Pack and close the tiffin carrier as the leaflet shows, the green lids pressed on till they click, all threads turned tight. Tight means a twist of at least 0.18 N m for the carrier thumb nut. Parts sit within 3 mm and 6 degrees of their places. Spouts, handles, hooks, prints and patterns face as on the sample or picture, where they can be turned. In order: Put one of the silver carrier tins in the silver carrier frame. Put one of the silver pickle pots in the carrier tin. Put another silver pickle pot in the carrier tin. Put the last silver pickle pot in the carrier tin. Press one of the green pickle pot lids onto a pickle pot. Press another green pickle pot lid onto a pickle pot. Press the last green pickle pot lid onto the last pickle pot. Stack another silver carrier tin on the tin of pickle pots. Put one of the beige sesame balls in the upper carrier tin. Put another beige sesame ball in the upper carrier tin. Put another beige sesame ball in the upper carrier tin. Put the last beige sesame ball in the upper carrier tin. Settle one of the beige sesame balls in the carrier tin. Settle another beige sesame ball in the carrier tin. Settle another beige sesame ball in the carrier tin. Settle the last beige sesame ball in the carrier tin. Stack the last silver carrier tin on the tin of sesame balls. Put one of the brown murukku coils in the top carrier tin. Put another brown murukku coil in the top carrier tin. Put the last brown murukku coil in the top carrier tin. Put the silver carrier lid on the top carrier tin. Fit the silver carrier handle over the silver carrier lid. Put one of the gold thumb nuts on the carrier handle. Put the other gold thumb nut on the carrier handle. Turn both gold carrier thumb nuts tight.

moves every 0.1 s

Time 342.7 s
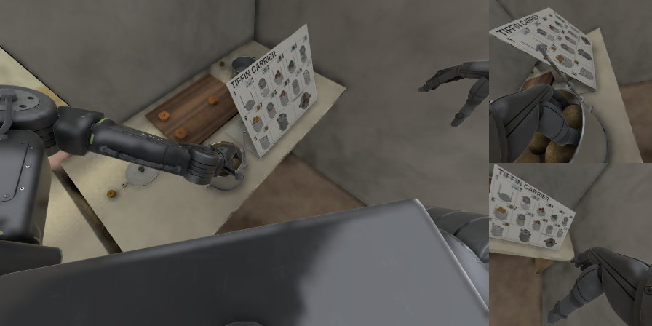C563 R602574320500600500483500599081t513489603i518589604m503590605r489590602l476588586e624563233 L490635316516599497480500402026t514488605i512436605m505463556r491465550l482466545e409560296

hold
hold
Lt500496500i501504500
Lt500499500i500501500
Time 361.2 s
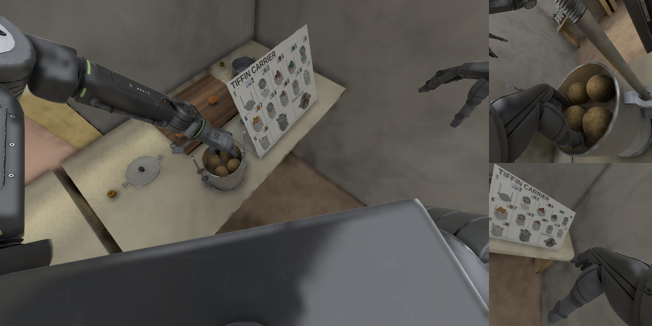C563 R602574319500600500483500599081t513489603i518589604m503590605r489590602l476588586e624563232 L484634325511598515405507529032t512491605i512431605m505463560r492466553l482467547e420535300

Lm500500502r500500502l501501502
Lm500500501l500500501
L499496498m500500501l500500501
L499492498l500500501
L499486499
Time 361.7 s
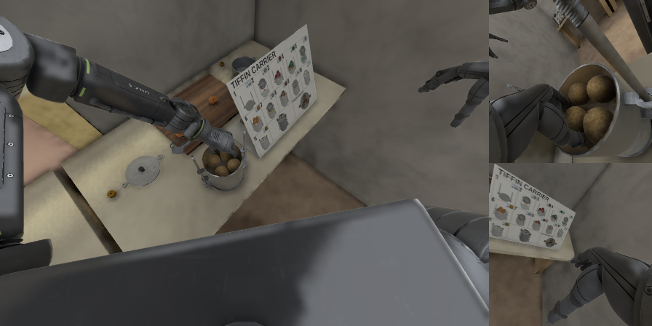C563 R602574319500600500483500599081t513489603i518589604m503590605r489590602l476588586e624563232 L484633325511598515405507529031t512491605i512430605m505463562r492466555l482467549e420534300

L499481499
L499475499
L499471497499500500500
L497475490494499501500
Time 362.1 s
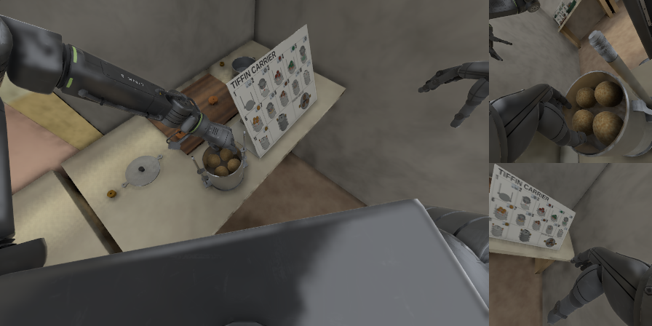C563 R602574319500600500483500599081t513489603i518589604m503590605r489590602l476588586e624563232 L484627325511598515405507529031t512491605i512430605m505463562r492466555l482467550e420529298

L496482482488499503500e502485495
L494490474482498504500e501492497
L494496470479498505500e500499499
L493499469478498506500e500502501
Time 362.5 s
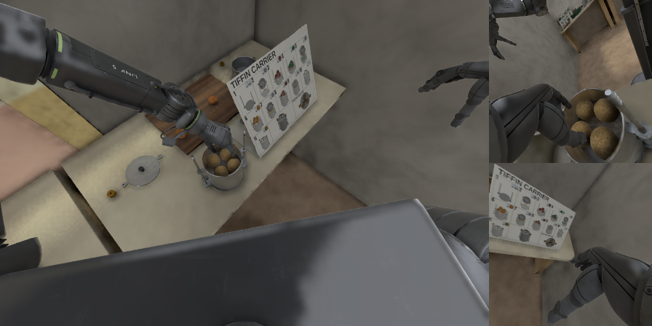C563 R602574319500600500483500599081t513489603i518589604m503590605r489590602l476588586e624563233 L483622319508600500404507526031t512491605i512430605m505463562r492466555l482467550e420525297

L493500470479498506500e501504502
L494500476483498505500e501504502
L496500482487499503500e501504502
L497500489492499502500e499504501
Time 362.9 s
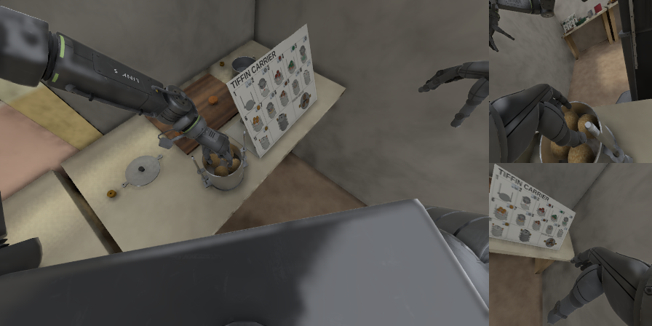C563 R602574319500600500483500599081t513489603i518589604m503590605r489590602l476588586e624563233 L481622310503598481403507523031t512491605i512430605m505463562r492466555l482467550e420526297

L498500493e498505501
Le496505500
L499500497499500500500
L499500498499500500500
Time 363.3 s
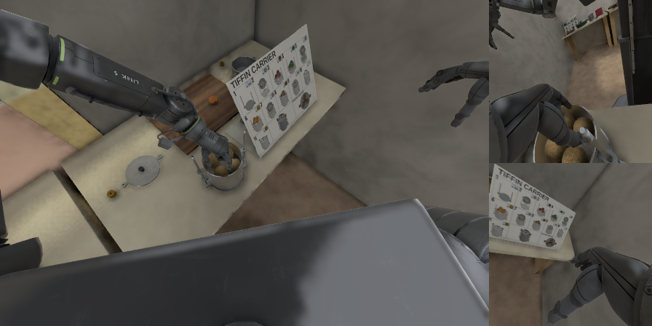C563 R602574319500600500483500599081t513489603i518589604m503590605r489590602l476588586e624563233 L480622309502597478403507522031t512491605i512430605m505463562r492466555l482467550e419527297

hold
hold
hold
L500506499e496510502
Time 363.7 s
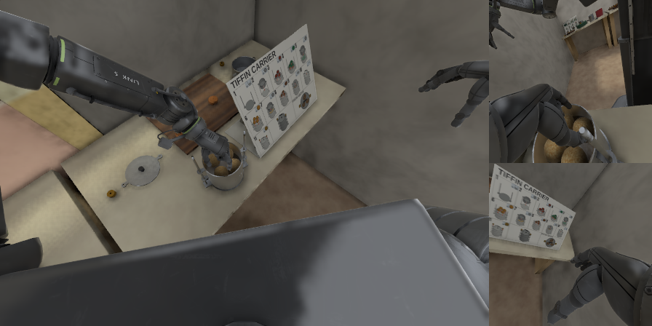C563 R602573319500600500483500599081t513489603i518589604m503590605r489590602l476588586e624563233 L480622309502597477403507522031t512491605i512430605m505463562r492466555l482467550e418527297

L501512499e493518503
L501518499e492524504
L500521499500499500500e492527504
L500522499e492526503
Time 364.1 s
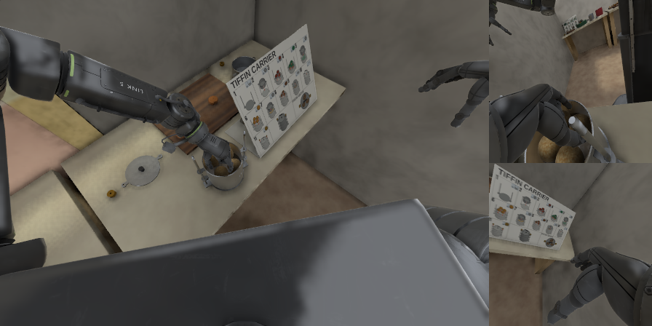C563 R602574319500600500483500599081t513489603i518589604m503590605r489590602l476588586e624563233 L481628309502597477403507522031t512491605i512430605m505463562r492466555l482467550e416533298

L499521499e494525503
L499517499e494524502
L499513499e493518500
Le495514500
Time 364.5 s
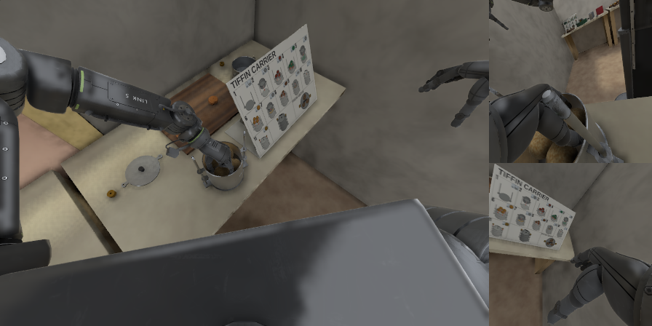C563 R602574319500600500483500599081t513489603i518589604m503590605r489590602l476588586e624563233 L481633309502597476403507521031t512491605i512430605m505463562r492466555l482467550e414540299

L500505499
hold
L499501499e496507499
hold
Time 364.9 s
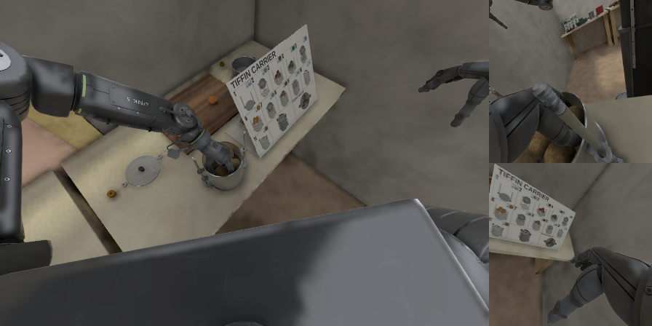C563 R602574319500600500483500599081t513489603i518589604m503590605r489590602l476588586e624563233 L481634309502597477403507521031t512491605i512430605m505463562r492466555l482467550e413542299

hold
hold
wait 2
Lt500498500i500503500
Lt500496500i500505500
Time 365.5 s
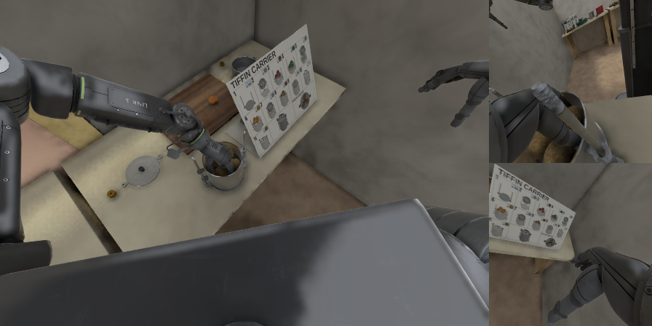C563 R602574319500600500483500599081t513489603i518589604m503590605r489590602l476588586e624563233 L481634309502597476403507521030t512490605i512432605m505463562r492466555l482467550e412543298

Le497504499
Lt500496500i500505500
Li501503500
Lt500495499i501505499m500500498r500500498l500500498
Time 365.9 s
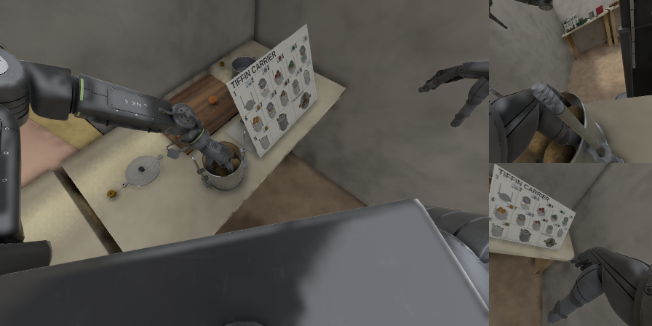C563 R602574319500600500483500599081t513489603i518589604m503590605r489590602l476588586e624563233 L481634309502597477403507521027t512489605i512434605m505463562r492466555l482467550e412544298

Lt501494499i501505499m500500497
Li500506499r500500497l501500498
Lm500500497l501500498
Lt500495500m500500497r500500498
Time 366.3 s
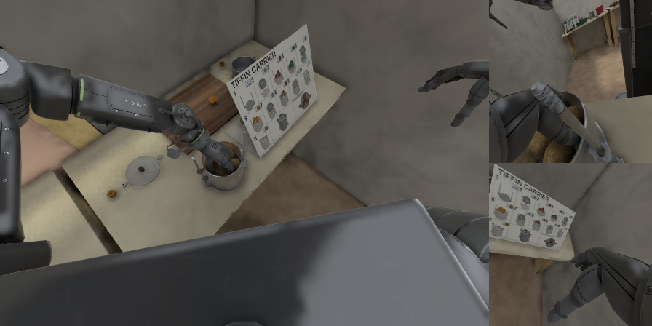C563 R602574319500600500483500599081t513489603i518589604m503590605r489590602l476588586e624563233 L481634309502597477403507521026t513488604i512435605m505463559r492466552l483467547e412544298

hold
hold
L498498500i501505500r499499499l500499499
L497498500
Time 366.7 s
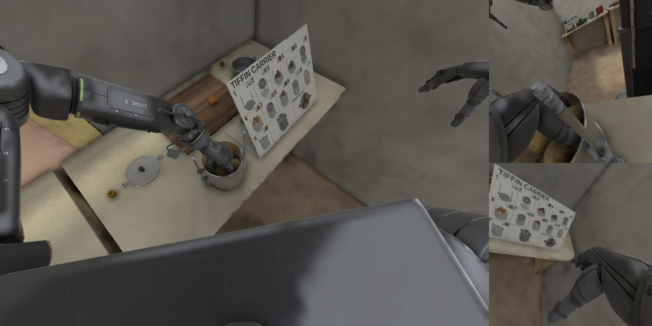C563 R602574319500600500483500599081t513489603i518589604m503590605r489590602l476588586e624563233 L481634309502597477403507521026t513488605i512435605m505463557r492466551l482467546e412544298

L496499501e495506498
Le493507497
L497500500
hold
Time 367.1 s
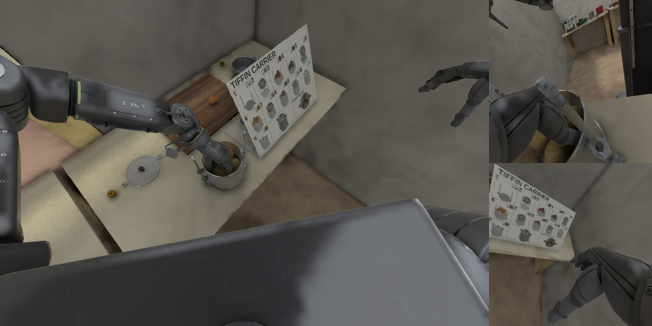C563 R602574319500600500483500599081t513489603i518589604m503590605r489590602l476588586e624563233 L480634309502597477403507521026t513488605i513435605m505463557r491465551l482466546e410545297

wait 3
Lt500497500i500503500
Lt500501500i500501500
Li500499500
Lt500502500i500498500
Lt500502500i500497500
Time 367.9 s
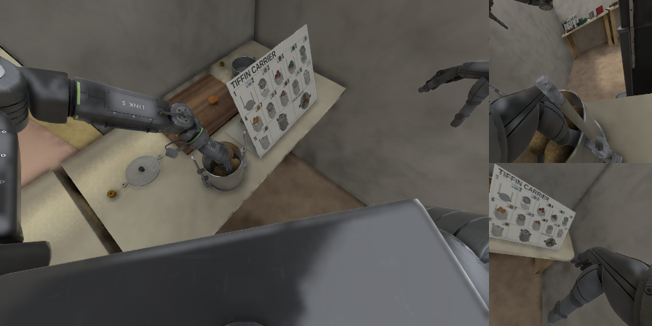C563 R602574319500600500483500599081t513489603i518589604m503590605r489590602l476588586e624563233 L480634309502597477403507521029t513489605i512433605m505463557r491465551l482466546e410546297

hold
Lm500500501r500500501l500500501
Lm500500503r500500502
Lm500500504l500500502
Lm500500504r500500502
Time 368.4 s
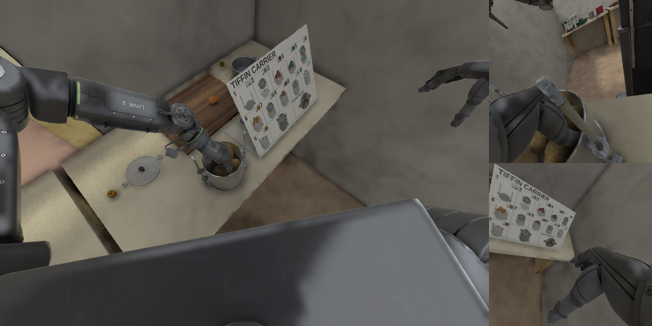C563 R602574319500600500483500599081t513489603i518589604m503590605r489590602l476588586e624563233 L480634309502597477403507521031t513491605i512431605m505463559r491465552l482466547e410546297

hold
Lr500500502l500500501
L499498499m500500501l500500501
L499494499l500500501
L499487499
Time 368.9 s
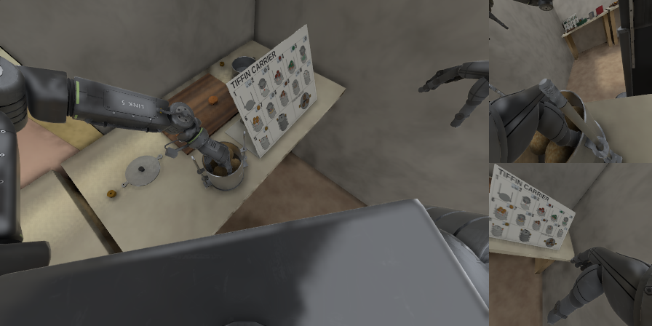C563 R602574319500600500483500599081t513489603i518589604m503590605r489590602l476588586e624563233 L480633309502597477403507521031t513491605i512431605m505463562r491465554l482466549e410545297

L499481499r500501501
L499473499
L500466498
L500464499500497500500
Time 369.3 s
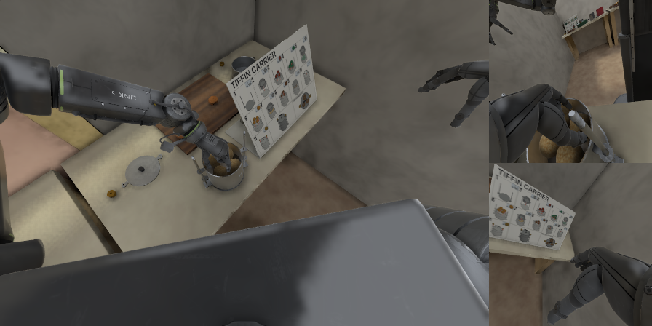C563 R602574319500600500483500599081t513489603i518589604m503590605r489590602l476588586e624563233 L480625309502597477403507521031t513491605i512431605m505463562r491466555l482466549e408540296

L502467500499491500500
L502476501499485500500
L504487502499479500500
L504495502499476500500
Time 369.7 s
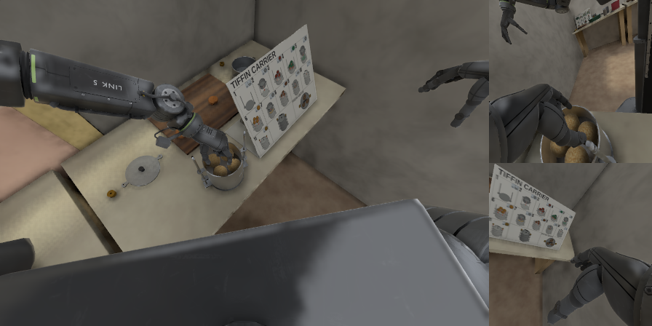C563 R602574319500600500483500599081t513489603i518589604m503590605r489590602l476588586e624563233 L481618310505597477400507506031t513491605i512431605m505463562r491466555l482466549e406534293

L505500502499474500500
L505501503499474501500
L505502502498473501500
L505502502498473501500
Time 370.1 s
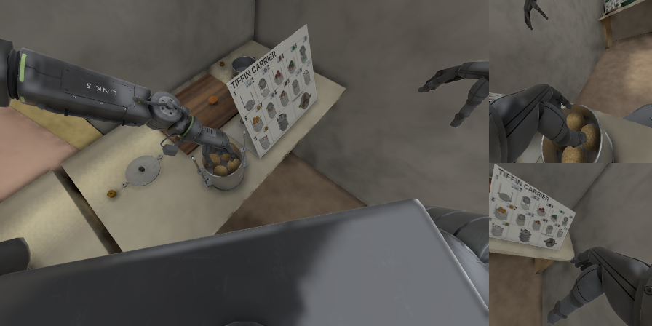C563 R602574320500600500483500599081t513489603i518589604m503590605r489590602l476588586e624563233 L483619311511597477403506478031t513491605i512431605m505463562r491466555l482466549e406530292

L505502502499473500500
L504503502499473500500
L504503502499473501500
L505503502499473501500
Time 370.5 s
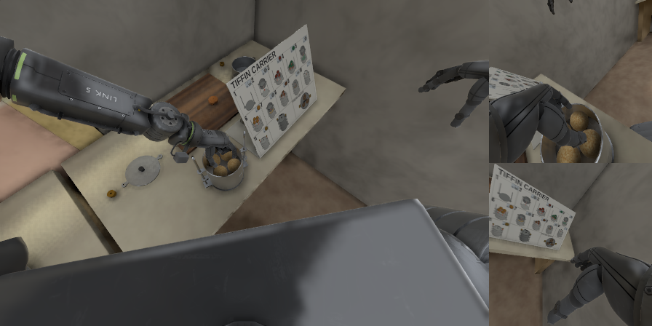C563 R602574320500600500483500599081t513489603i518589604m503590605r489590602l476588586e624563233 L485620312516596479413505452031t513491605i512431605m505463562r491466555l482466549e408526292

L505502502499473501500
L505502502499473501500
L505502502499473501500
L505502502499473501500
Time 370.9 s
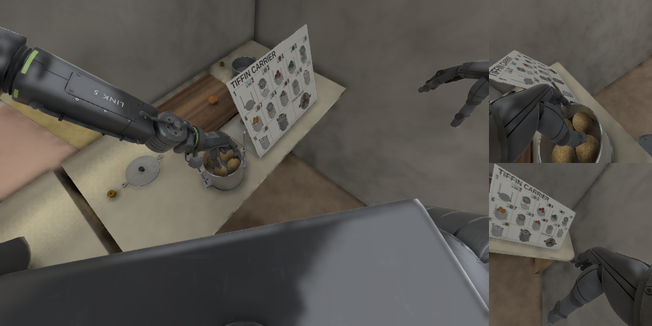C563 R602574320500600500483500599081t513489603i518589604m503590605r489590602l476588586e624563233 L487620313521596483430503429031t513491605i512431605m505463562r491466555l482466549e413523293

L505503502499473501500e515500507
L505503502499473501500e509507507
L505503502499473501500e503514507
L505503501499474501500e500519508
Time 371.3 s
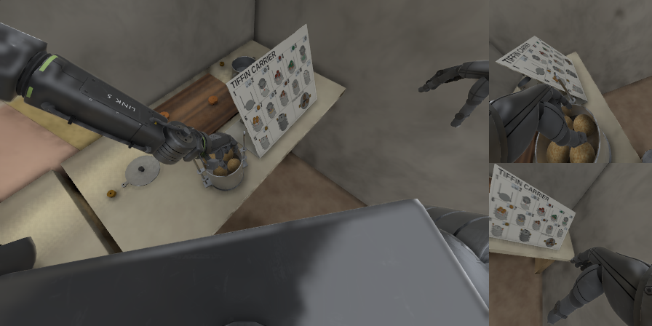C563 R602574320500600500483500599081t513489603i518589604m503590605r489590602l476588586e624563233 L489621315524596489453501412031t513491605i512431605m505463562r491466555l482466549e417524295

L504502501499475501500e500522508
L504502500499478501500e498521507
L503502500500483501500e499519506
L502501499500488500500
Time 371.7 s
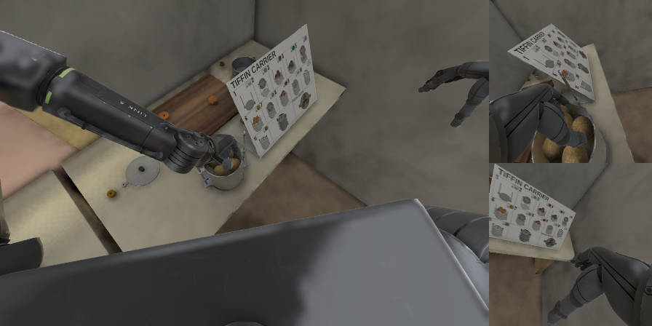C563 R602574320500600500483500599081t513489603i518589604m503590605r489590602l476588586e624563233 L490622315525597493474500404031t513491605i512431605m505463562r491466555l482466549e416530297

L501500500500493500500e496513502
hold
Le494510500
L499500499500499500500
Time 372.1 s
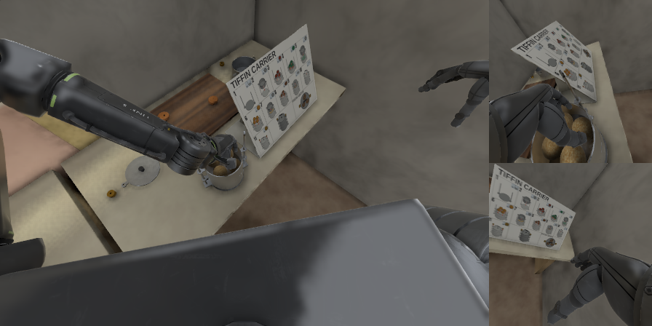C563 R602574320500600500483500599081t513489603i518589604m503590605r489590602l476588586e624563233 L491622315525597494478500402031t513491605i512431605m505463562r491466555l482466549e415533298

hold
hold
hold
L499505499e495512500
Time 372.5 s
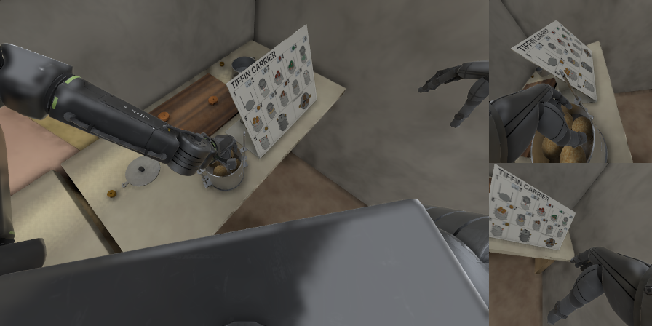C563 R602574320500600500483500599081t513489603i518589604m503590605r489590602l476588586e624563233 L491622315525597494478500402031t513491605i512431605m505463562r491466555l482466549e415534298

L499510500e494519501
L499515500e492526501
L499517500e493527501
L499518499e494527501
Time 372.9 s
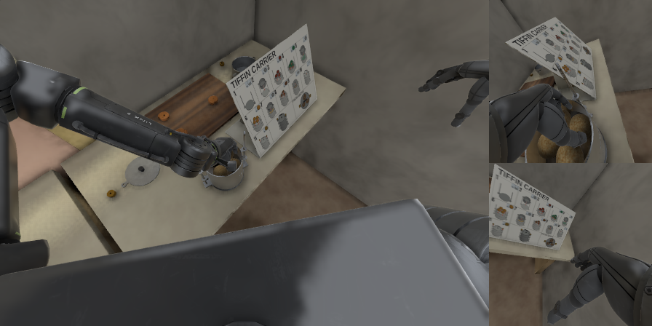C563 R602573320500600500483500599081t513489603i518589604m503590605r489590602l476588586e624563233 L491626316525597494478500402031t513491605i512431605m505463562r491466555l482466549e413540298

L500518499e495525501
L499517499e496524500
L499516498e495524499
L499513499
